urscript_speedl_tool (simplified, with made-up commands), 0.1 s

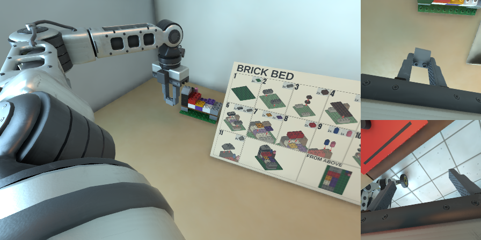R 583 285 -320, 0 100 0, 58 0 -81, 110. L -32 340 513, 0 100 0, 80 0 -60, 30. Base. Head 54 40. Camera 469, 0 65 76, 100 0 0

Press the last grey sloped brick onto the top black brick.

right: speedl(in_tool([0.000, 0.000, 0.000, 0.00, 0.00, 0.00]), a=5)
right: rq_move(0)
left: speedl(in_tool([0.253, -0.027, -0.071, 0.00, 0.00, -0.31]), a=5)
left: rq_move(208)
set_base([0.000, 0.000, 0.00])
set_head([0.00, 0.00])
